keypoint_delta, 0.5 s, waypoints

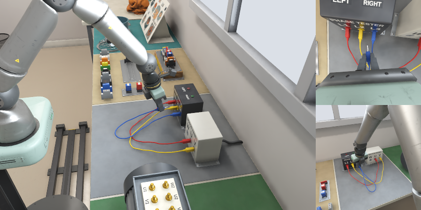R 12 663 875, 23 97 10, 38 0 -93, 12. Base. Camera 753, 0 60 80, 100 0 0

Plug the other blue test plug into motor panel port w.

R543504392512501479495501499 B500500500
